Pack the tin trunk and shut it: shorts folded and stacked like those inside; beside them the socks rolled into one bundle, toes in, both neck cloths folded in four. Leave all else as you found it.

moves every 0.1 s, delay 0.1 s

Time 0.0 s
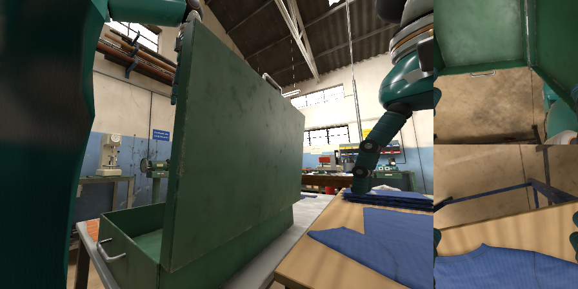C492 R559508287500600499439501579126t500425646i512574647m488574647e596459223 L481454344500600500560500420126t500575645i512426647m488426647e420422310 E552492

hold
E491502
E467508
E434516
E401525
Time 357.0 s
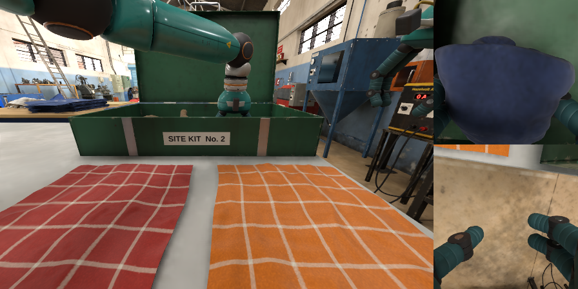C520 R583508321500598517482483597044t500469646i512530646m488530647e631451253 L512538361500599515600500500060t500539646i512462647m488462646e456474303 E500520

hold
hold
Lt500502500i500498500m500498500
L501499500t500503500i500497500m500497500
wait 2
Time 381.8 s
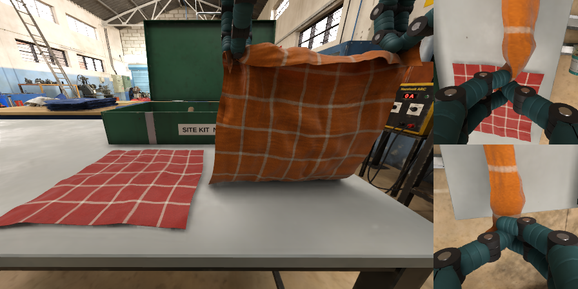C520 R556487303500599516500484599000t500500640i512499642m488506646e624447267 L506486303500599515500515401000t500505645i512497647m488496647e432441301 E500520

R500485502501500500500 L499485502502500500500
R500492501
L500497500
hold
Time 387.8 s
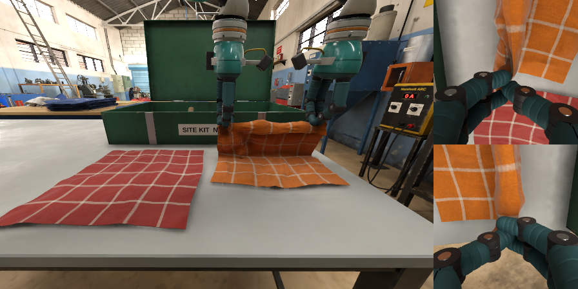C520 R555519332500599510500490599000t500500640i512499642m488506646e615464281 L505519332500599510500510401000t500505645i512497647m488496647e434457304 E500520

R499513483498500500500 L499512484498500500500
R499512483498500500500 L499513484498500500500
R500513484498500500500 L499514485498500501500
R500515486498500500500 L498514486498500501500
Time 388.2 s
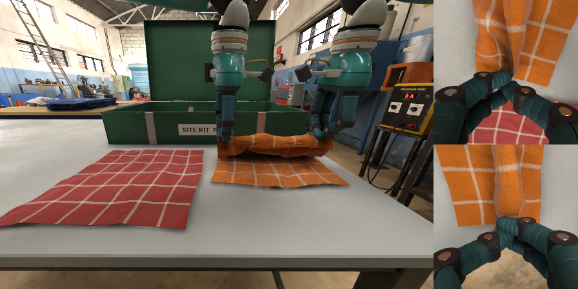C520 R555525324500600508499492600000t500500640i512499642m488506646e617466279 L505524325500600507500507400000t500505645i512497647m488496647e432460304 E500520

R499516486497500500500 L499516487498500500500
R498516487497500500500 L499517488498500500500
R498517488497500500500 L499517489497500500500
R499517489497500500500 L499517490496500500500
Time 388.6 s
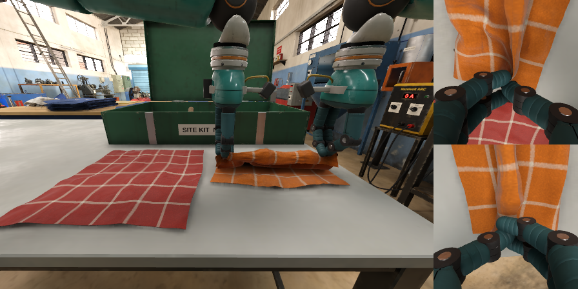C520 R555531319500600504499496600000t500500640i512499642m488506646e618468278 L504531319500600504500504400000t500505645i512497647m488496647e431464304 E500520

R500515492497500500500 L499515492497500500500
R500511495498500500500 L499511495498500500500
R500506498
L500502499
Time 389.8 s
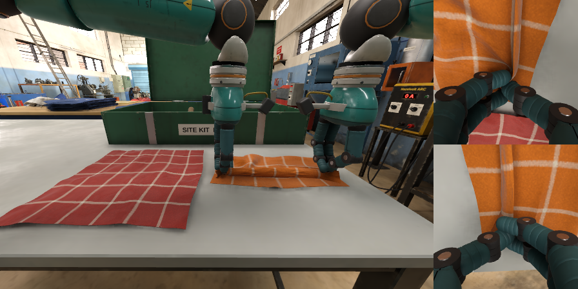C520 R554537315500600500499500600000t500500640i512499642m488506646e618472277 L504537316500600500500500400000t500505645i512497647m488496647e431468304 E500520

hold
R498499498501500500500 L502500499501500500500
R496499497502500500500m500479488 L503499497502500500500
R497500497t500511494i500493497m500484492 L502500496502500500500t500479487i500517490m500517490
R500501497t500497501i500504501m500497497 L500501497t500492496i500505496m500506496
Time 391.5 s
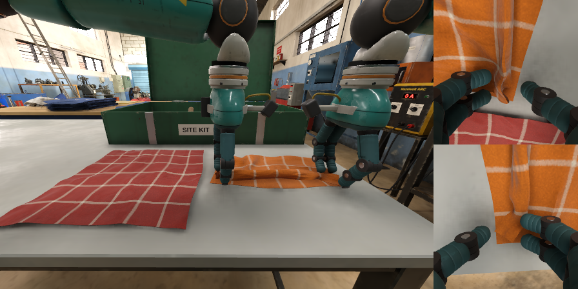C520 R554537311500600502499498600031t500475645i512523646m488523646e620470275 L504537312500600502500502400030t500524645i512477646m488477647e430468304 E500520

R499483497 L498483497
R497483497 L497484497
R496483496 L496483496
R496483496 L496483496
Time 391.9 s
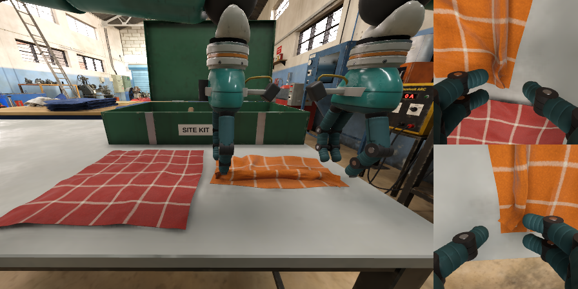C520 R554530310500600502500498600034t500474645i512525646m488525646e621467275 L503530311500600503500503400033t500526645i512475646m488475647e429464304 E500520

R497486497 L497487497
R498490498 L498491498
L499495499
hold
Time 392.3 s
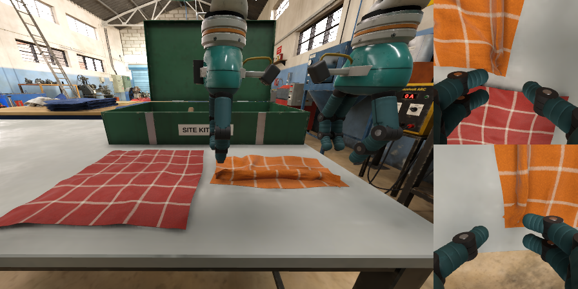C520 R553524308500600502500498600034t500474645i512525646m488525646e620465275 L501524310500600502500502400033t500526645i512475646m488475647e427461303 E500520

R500500500
hold
Rt500499500i500501500m500501500 Lt500501500m500499500
R500502502 L501502501
R499505505t500498500i500502500m500502500 L503505503t500502500i500499500m500498500
R498508507 L505509505
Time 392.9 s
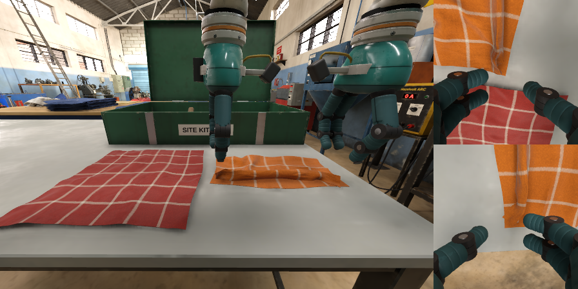C520 R552524309500600502499498600035t500473645i512525646m488525646e620465275 L502524310500600502500502400035t500526645i512475646m488475647e427461303 E500520

R498511509t500498500i500502500m500502500 L507511507t500502500i500498500m500498500
R497512509 L507511507
R497512509t500498500i500502500m500502500 L507511507t500502500i500497500m500498500e507503501
R497511509i500502500 L507511506i500498500
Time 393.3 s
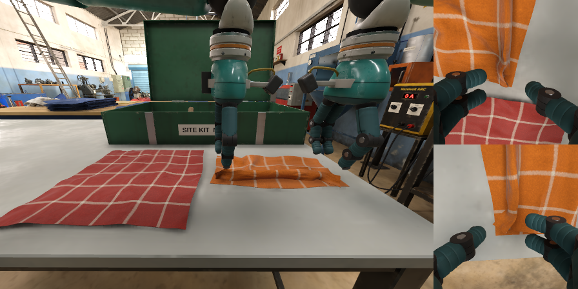C520 R551529312500600502500498600039t500471645i512527646m488527647e618467277 L504529313500600502500502400038t500528645i512473646m488473647e430463304 E500520

R498511510 L506511506
R499512509 L504512506t500501500i500499500m500499500
R499513507t500501500i500499500m500499500 L502513506t500499500i500501500m500501500
R500512506i500499500 L500511505t500499500m500501500
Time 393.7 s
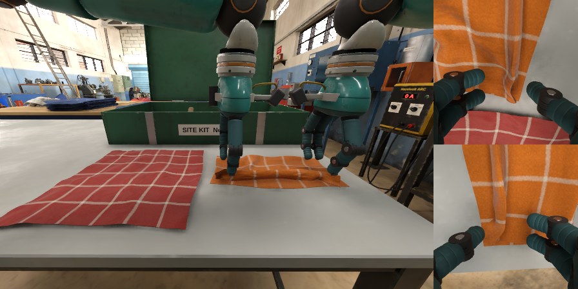C520 R551534316500600502499498600042t500470645i512529646m488529647e616471280 L507534315500600502500502400041t500530646i512471646m488471647e433465304 E500520

R500509505t500503500i500497500m500497500 L500508504t500497500i500503500m500503500
R500506504t500505499i500496499m500496499 L500506504t500495499i500504499m500504499
R500504504t500503500i500497500m500497500 L500504503t500497500i500503500m500503500
R500503504t500504499i500497499m500496499 L500502503t500495499i500503499m500504499
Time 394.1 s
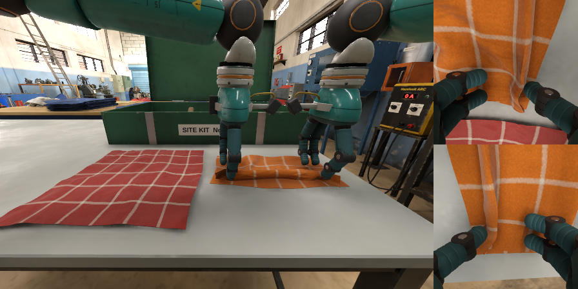C520 R551538318500600502499498600035t500474645i512526646m488526646e615473280 L507537317500600502501502400035t500526645i512474646m488474646e434468304 E500520

R500502504t500512497i500491498m500491498 L500502503t500488497i500509498m500509498
R500502503t500504501i500496501m500496501 L500503504t500496500i500504500m500504500
R500502503t500502501m500497501 L500503504t500499501i500502501m500503501
R500503503t500499501i500501501m500501501 L500502503t500500501m500500501
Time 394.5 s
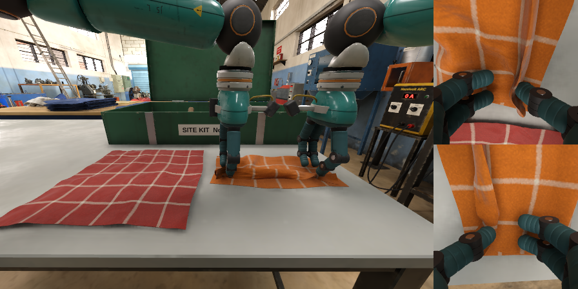C520 R551539320500600502499498600022t500481644i512520646m488520646e615474281 L507538319500600502500502400022t500519644i512480645m488480646e434468304 E500520

R500503502t500508497i500494498m500494498 L500502501t500492498i500505499m500506499
Rt500500501i500498500m500499500 Lt500499500i500501500m500501500
Rt500498501 L500501500t500503501
Rm500502501 Li500499501m500498501
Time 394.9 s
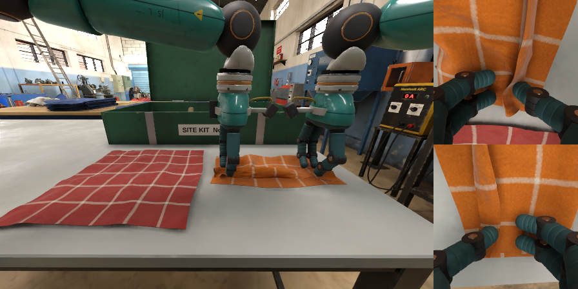C520 R551540321500600502499498600018t500483645i512518646m488517646e614474281 L507539319500600502500502400017t500516644i512482646m488483646e434469304 E500520

hold
Rt500498501
Rt500497501i500501500m500501500 Lm500499500
R500501500
L500501500t500502500i500499500m500499500
R500502499t500495500i500503500m500503500 L500501499t500504501i500497500m500497500
R500502497t500496500i500501500m500501500 L500501498t500503501i500499500m500499500
R500502497t500492500i500504500m500505500 L500501497t500507501i500496500m500496500
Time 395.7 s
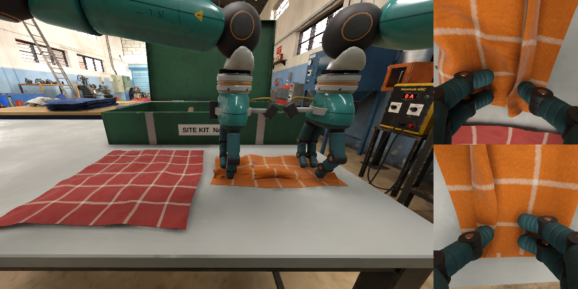C520 R551540321500600502499498600024t500479645i512520647m488520646e614474281 L507539319500600502500502400024t500521645i512480647m488480647e434469304 E500520

R500501497t500494501i500501500m500502500 Lt500505501i500499500m500499500
R500501497t500490501i500505500m500505500e502496499 L500501498t500509500i500495500m500495500
R500501497t500494501i500502500m500502500 L500501497t500505500i500499500m500499500
R500501497t500490500i500506500m500506500 L500501497t500510500i500495500m500494500
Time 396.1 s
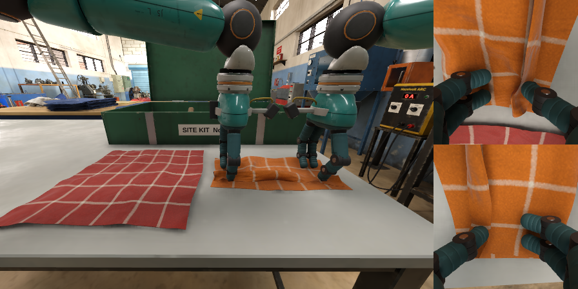C520 R550540319500600502499498600033t500473645i512523647m488524647e615473281 L507539318500600502500502400031t500525646i512477647m488477647e434469304 E500520

R501502497t500494500i500502500m500502500 L499501498t500506500i500498500m500498500
R501502497t500491500i500506500m500506500 L499501498t500510500i500494500m500494500
R500501497i500503500m500503500 L500501497t500506500i500497500m500497500
R500501497t500492501i500505500m500505500 Lt500507500i500495500m500495500
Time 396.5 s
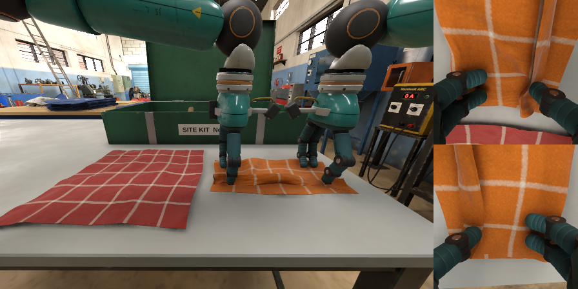C520 R550539318500600502499498600045t500466645i512528647m488528647e615473281 L507539317500600502500502400043t500533645i512473647m488473647e433469304 E500520

L500501498t500504500i500497500m500497500
R501501499t500497501 Lt500502501
Rt500499500i500498500m500498500 Lt500501500i500502499m500502499
Rt500508499i500493499m500494499 Lt500493500i500507499m500507499
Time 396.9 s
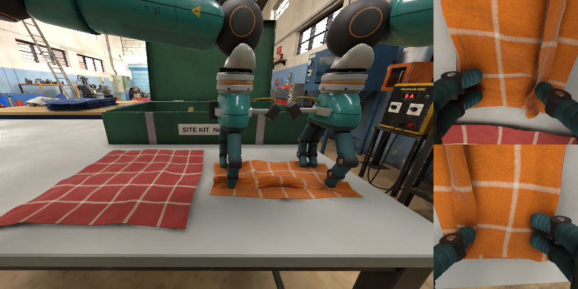C520 R550539317500600502499498600055t500461646i512532647m488532647e615473280 L507539316500600502500502400052t500538645i512469647m488469647e433469304 E500520

Rt500515498i500488498m500489498 Lt500486498i500511498m500512498
Rt500518497i500487497m500488497 Lt500483497i500512498m500512498
Ri500490498m500490498 Lt500487497i500510498m500510498
Rt500492502i500511502m500510502 Lt500507502i500490502m500490502
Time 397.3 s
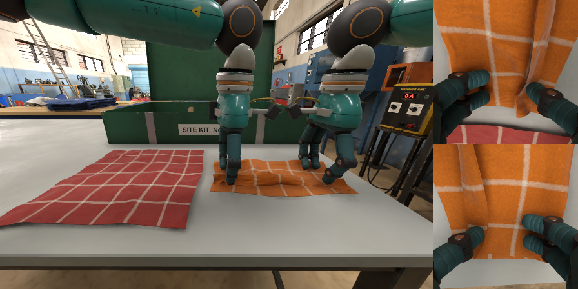C520 R551540317500600502499498600032t500473644i512522645m488523645e616473280 L507539316500600502500502400031t500526644i512478645m488479645e433469304 E500520

Ri500514502 Li500487502m500487502
Rt500490502
Rt500494501 Lt500506501
Rt500495500
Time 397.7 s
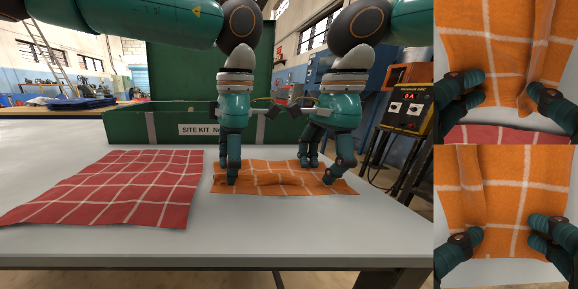C520 R551539317500600502499498600045t500468645i512531646m488531647e616473280 L507539316500600502500502400043t500530645i512470646m488471647e433469304 E500520

R500500500t500496501 L500499500t500504501
R499493499t500496501 L499492499
R496485498t500499500m500499500 L495484498500501500500t500500501m500501500
R488478496500498500500t500507499i500496500m500495499 L486478495500503500500t500494499i500503500m500503500
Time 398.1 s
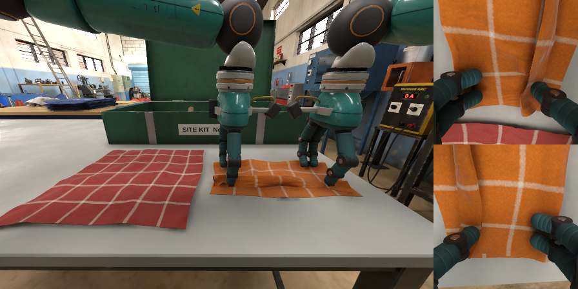C520 R550538317500600502499498600051t500464646i512533646m488532647e616472280 L506538316500600502500502400049t500534646i512469646m488469647e433468304 E500520

R480476493500495500500t500513497i500492498m500491498 L476478492499505500500t500489498i500506499m500507499
R474477491499493500500t500502500i500498500m500498500 L468480490498507500500t500496499i500502500m500502500
R471481490498492500500t500506499i500494499m500494499 L465483490498509500500t500493498i500506499m500506499
R468486489499491500500t500498501i500501501m500502501 L464487489498509500500t500502501i500500501m500499501
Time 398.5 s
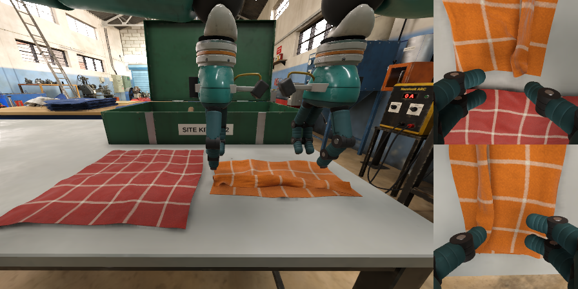C520 R543529314500600502493498600038t500472644i512528645m488526646e612470284 L497529313500600502493502400037t500527645i512472646m488473646e423463303 E500520

R467490488499490500500m500501501 L463490489499509500500t500501501m500500501e464490487
R466494488499489500500t500499501i500501501 L462493488499511500500t500503501i500499501e465491485
R465497487500488500500m500500501 L461496488499512500500t500501500i500501500e462494482
R465499486500488500500t500504499i500497499m500496499 L461499488499512500500e463496480
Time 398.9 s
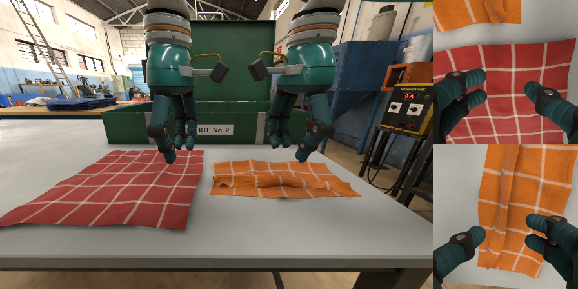C520 R529524309500600500478500598040t500471645i512528646m488527647e601470292 L481524308500600501479501402037t500527645i512473647m488473647e407459297 E500520

R465499486500488500500t500502500i500498500m500498500 L462500488499512501500t500499500m500502500
R465500486500488500500t500504499i500496499m500496499 L461500487499512501500t500496499i500503499m500504499
R465501486500488500500t500501500i500498500m500499500 L460500487500513500500t500498500i500502500m500502500
R464501486500488500500t500504499i500497499m500496499 L461500487500513500500t500496499i500504499m500504499
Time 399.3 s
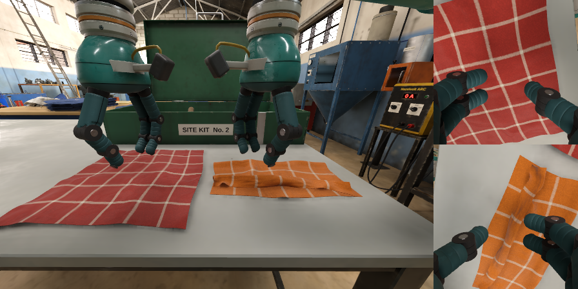C520 R514524303500600500461500592034t500474645i512526646m488525646e588471299 L464524303500600500461500408035t500527645i512474646m488475647e391457288 E500520

R464500485500488500500t500501501i500499501m500499501e465499510 L461501487499512500500t500501500i500499500m500501500
R466501485500488500500t500503500i500498500m500497500e466498508 L462501487499512500500t500497499i500503499m500504499
R467504485500488501500t500500501i500499501m500500501 L462502487500512500500t500502501i500499501m500499500
R469508484500488501500t500504499i500497499m500496499 L464506486500512500500t500496499i500503499m500503499
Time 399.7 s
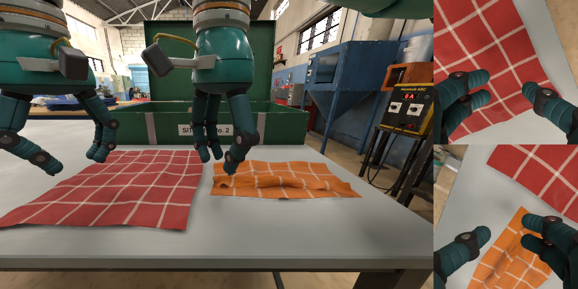C520 R498524297501600501445500583029t500477645i512523646m488522647e572472303 L447524297500600500444500417031t500525645i512476646m488478646e377455273 E500520

R472510484500488501500t500499500i500501500m500499500 L468510486500512500500t500499501i500501501m500500501
R479511486500490501500t500499500i500499500m500501500 L476513488500509500500t500496499i500503499m500504499
R486510490501493501500i500500501m500502500 L485512490500506500500t500502501i500499501m500499501
R494507495501496500500m500501500 L494507495500503500500t500501500i500500501
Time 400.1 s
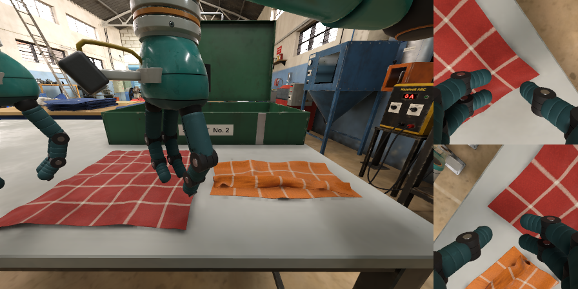C520 R487528290499600501432499573027t500477645i512522646m488521646e560474304 L434528292501600501432501427027t500523645i512478646m488479646e368453258 E500520

Lt500501501i500500501
R500500500 L500500500m500499500
hold
R499500500 L500501500
R499504500 L499504500
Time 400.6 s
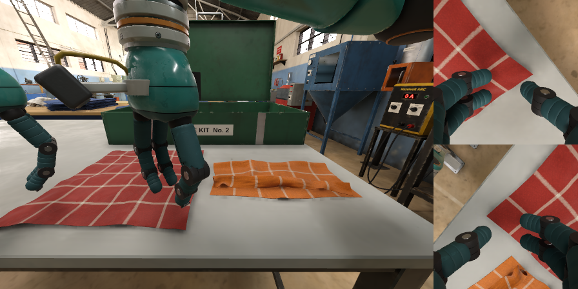C520 R485530289499600501429499570028t500477645i512522647m488522646e558475304 L432530290501600501430501429028t500523646i512478647m488478647e367453256 E500520

R498508501 L498508499
R497513501 L496512499
R496515501 L496514498
R497513501 L497512498
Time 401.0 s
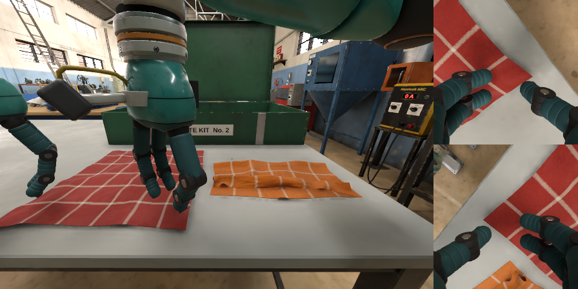C520 R484533289499600501429499570028t500477645i512522647m488522646e557477304 L431533290501600501430501429028t500523646i512478647m488478647e367454256 E500520

R498509501 L498509499
R499506500 L499506500
R499505500 L499504500
R500505500 L500504500
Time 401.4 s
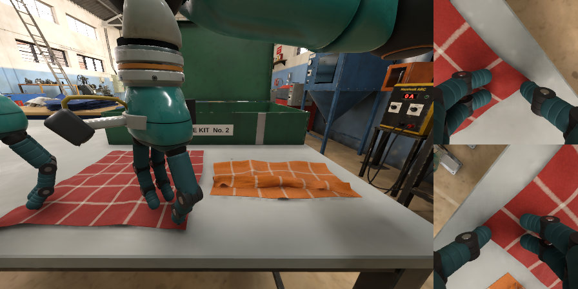C520 R483537289499600501429499571028t500477645i512522647m488522646e557480304 L430537289501600501430501429028t500523646i512478647m488478647e367455256 E500520

R500505500 L500505500
R500504500 L500505500
R500503500 L500503500
R500502500
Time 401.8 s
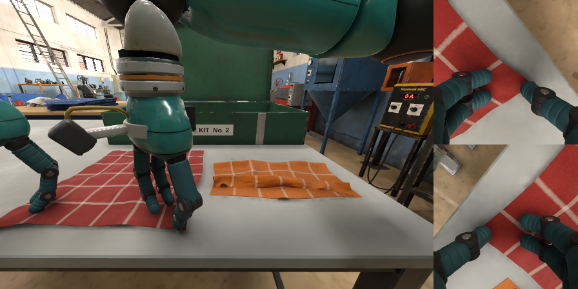C520 R483539289499600501429499570028t500477645i512522647m488522646e557481303 L430539289501600501430501429028t500523646i512478647m488478647e367456256 E500520

L500501500
hold
Rt500500501
Ri500499500 Lt500499500m500501500
Rt500503499i500496499m500497499
R499501501t500508497i500492498m500493498 L501501501i500501500
R498502502t500514495i500489496m500489497 L502501502t500494498i500505499m500505499
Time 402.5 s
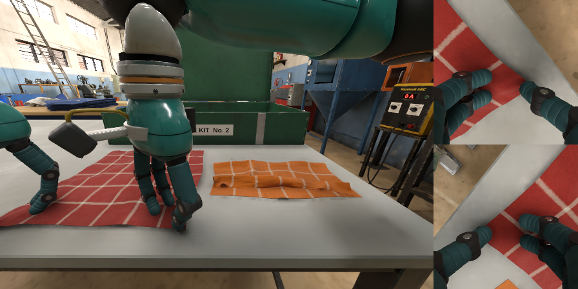C520 R483540290499600501429499570025t500478645i512520646m488521646e557481303 L430539289501600501430501429027t500522646i512479647m488479647e367456256 E500520

R497501503i500490497m500490497 L502501502t500488496i500510497m500509497
R497500503t500496503i500503502m500502502 L502501502t500481493i500514495m500514495
R497499502t500496503i500502502m500502502 L503500502t500481491i500516494m500515494
R497499502t500493503i500505502m500505502 L503500503t500487494i500511496m500511496
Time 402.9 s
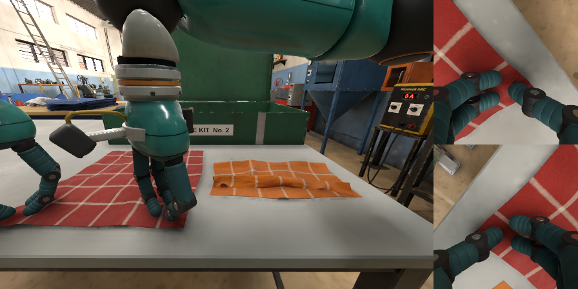C520 R482540291499600501429499570011t500486643i512513645m488514645e556481303 L431540290501600501430501429001t500508640i512490643m488489643e367457257 E500520

R498500502t500503500i500497500m500498500 L503500503t500511507i500493505m500493505
R498501502t500510496i500492497m500492497 L503500503t500511507i500492505m500492505
R497501502t500517493i500487495m500487495 L503500502t500511506i500493504m500492504
R497500502t500515493i500488495m500487495 L502500501i500497501m500497501
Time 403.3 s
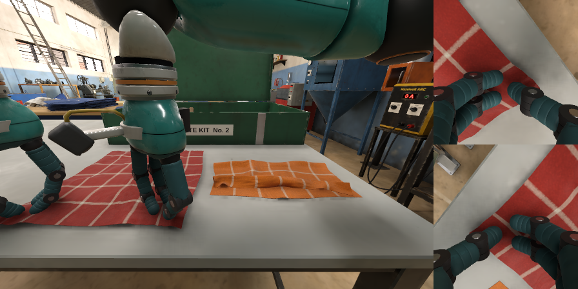C520 R481540291499600501429499571003t500490642i512510644m488511644e555481303 L432540291501600501430501429006t500512644i512489646m488488646e368458259 E500520

Rt500507497i500493498m500493498 L502500501i500497501
Rt500488506i500509504m500508504 Lt500502501i500497501
Lt500502501i500497501
Li500497501
